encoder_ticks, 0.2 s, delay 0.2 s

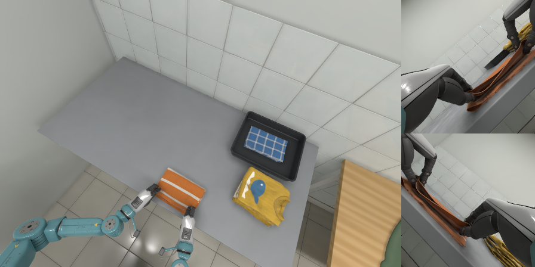R joints 69 36 -83 107 -28 -57 93, 642 -80 807, 70 17 -70, 68 16 72, 0, tips 16 37 126, 21 51 126, 4 48 125. L joints 56 35 -66 107 -27 -49 80, 649 95 808, 70 -16 -70, -68 16 -72, 0, tips 16 -39 125, 20 -51 126, 4 -46 125. Torso joints 168. Base. Camera 555 -103 1692, 45 16 -88, 45 -89 7
2832,2460,1099,3264,1732,1399,3102,0,16,37,126,21,51,126,4,48,125,2681,2447,1302,3260,1737,1485,2956,0,16,-39,125,20,-51,126,4,-46,125,168,0,0,2048

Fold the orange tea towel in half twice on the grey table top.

2836,2459,1101,3263,1738,1401,3098,0,15,38,124,21,55,125,4,57,125,2687,2444,1303,3257,1743,1485,2952,0,16,-43,122,21,-52,125,4,-54,125,168,0,0,2048
